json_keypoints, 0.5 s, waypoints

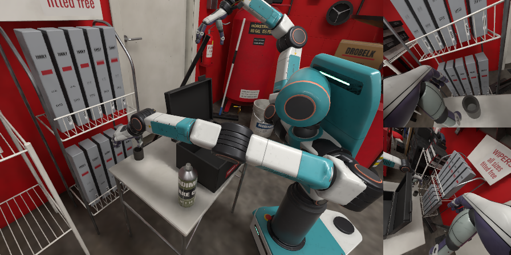R 426 -457 1102, 0 0 -100, 100 0 0, 93, tips 15 -10 122, 21 103 119, 4 105 123, -13 105 119, -28 101 98. L 799 -203 719, -3 -27 -96, -94 34 -7, 74, tips 15 -3 122, 21 -92 122, 4 -92 123, -12 -93 120, -28 -92 103. Camera 631 474 1237, -13 -83 -55, -99 12 5
{"right": {"points": [425.6, -457.2, 1221.9, 369.0, -457.1, 1101.9, 482.1, -457.3, 1101.9], "thumb": [14.8, -9.7, 122.0], "index": [21.3, 103.4, 119.1], "middle": [3.9, 105.1, 122.9], "ring": [-12.6, 105.4, 119.5], "little": [-28.4, 101.5, 98.4]}, "left": {"points": [803.0, -170.6, 834.3, 755.3, -187.6, 715.9, 843.1, -219.3, 722.1], "thumb": [15.0, -3.3, 122.1], "index": [21.2, -91.8, 122.1], "middle": [4.1, -91.9, 122.9], "ring": [-12.4, -92.6, 119.6], "little": [-28.2, -92.0, 103.2]}}

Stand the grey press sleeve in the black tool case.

{"right": {"points": [425.7, -457.4, 1221.9, 369.1, -457.3, 1101.9, 482.2, -457.5, 1101.8]}, "left": {"points": [779.7, -202.4, 779.3, 736.9, -221.2, 661.2, 815.1, -249.4, 666.7], "thumb": [15.0, -8.3, 122.1], "index": [21.2, -81.8, 123.1], "middle": [4.1, -86.9, 122.9], "ring": [-12.4, -88.6, 119.6], "little": [-28.2, -88.0, 104.2]}}
